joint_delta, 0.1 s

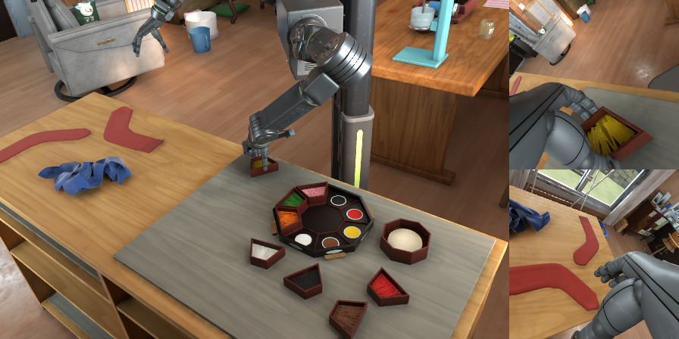R joints 123 26 -112 99 -98 67 -105, 566 -59 1135, 0 0 -100, 100 0 0, 81, tips 13 -10 103, 18 89 104, 3 90 105, -11 90 102, -24 88 86. L joints 19 109 -62 133 -54 28 97, 256 311 894, 0 0 -100, -25 97 1, 55, tips 13 -4 105, 20 -72 106, 5 -72 105, -8 -34 56, -18 -33 50. Torso joints 741. Base. Camera 312 1418 1681, -3 -80 -59, -99 10 -9

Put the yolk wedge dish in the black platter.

R500501500501500500500500 L520530507518526517497483t501482499i499508500m500509499r500500497l501500498 B500500500
